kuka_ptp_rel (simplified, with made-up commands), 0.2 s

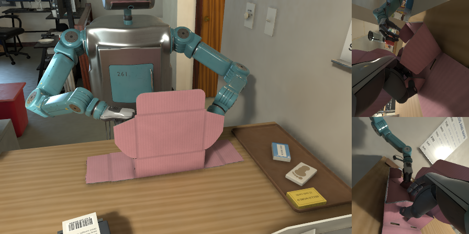R joints 56 28 -44 100 79 -53 -29, 534 -5 85, 13 43 -89, 27 85 45, 46, tips 14 15 124, 22 77 126, 4 77 125. L joints 59 52 -52 96 90 -42 -70, 603 203 37, 55 -10 -83, -8 98 -16, 0, tips 17 -37 106, 20 -50 108, 7 -45 63. Torso joints 215. Base. Camera 1363 -27 593, -87 17 -47, 18 98 1

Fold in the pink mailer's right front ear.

R: PTP_REL {A1 -0.05, A2 -2.09, A3 -1.56, A4 -0.37, A5 1.33, A6 -0.89, A7 -2.63}
R: GRIP(43.9)
R: SET_thumb({thumb_x 1.3, thumb_y 1.1, thumb_z 0.0})
L: GRIP(0.1)
